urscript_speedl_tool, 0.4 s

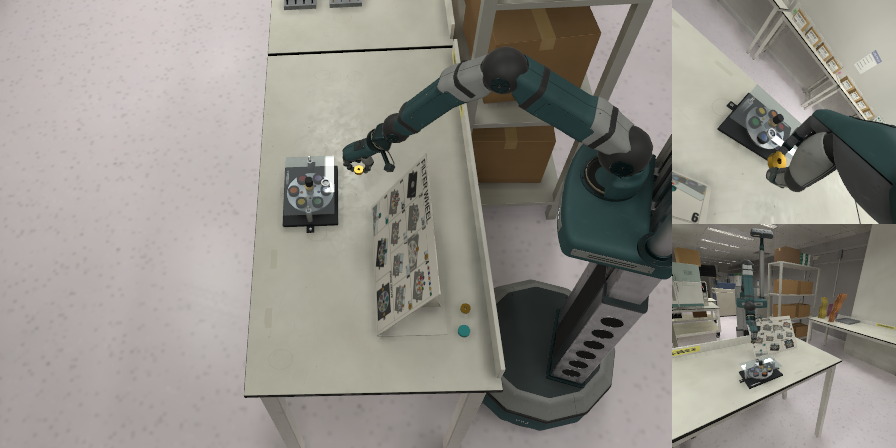R -20 1501 1097, 4 99 10, -98 2 19, 12, tips 15 27 124, 15 63 126, 7 44 63. Base. Camera 2565, -5 85 52, 100 6 0

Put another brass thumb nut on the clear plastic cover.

speedl(in_tool([0.141, 0.188, 0.039, -0.06, -0.01, -0.22]), a=5)
rq_move(255)
set_thumb([0.000, 0.000, 0.000])
set_index([0.000, 0.000, 0.000])
set_middle([0.000, 0.000, 0.000])
set_base([0.000, 0.000, 0.000])
